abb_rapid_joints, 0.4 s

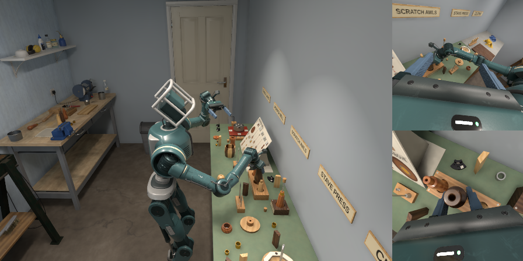R joints 61 7 -57 76 -134 75 14, 594 50 137, 41 35 -84, 65 -76 -1, 41. L joints 61 53 -3 135 -80 81 27, 348 153 482, 53 -77 -35, -79 -60 12, 110. Torso joints 461. Base. Camera 254 -1254 1076, -5 89 -45, 100 4 -2
T_ROB_R: MoveAbsJ [60.8,6.9,-56.6,75.6,-134.4,75.3,13.8], vmax, fine, tool0;
T_ROB_R: g_MoveTo 40.6;
T_ROB_L: MoveAbsJ [61.0,53.0,-2.5,134.6,-79.9,80.9,27.1], vmax, fine, tool0;
T_ROB_L: g_MoveTo 110.0;
Set_torso [461.0];
Set_base [0.0,0.0,0.0];

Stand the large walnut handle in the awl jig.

T_ROB_R: MoveAbsJ [59.3,7.4,-57.4,75.6,-135.4,73.3,13.6], vmax, fine, tool0;
T_ROB_R: g_MoveTo 30.6;
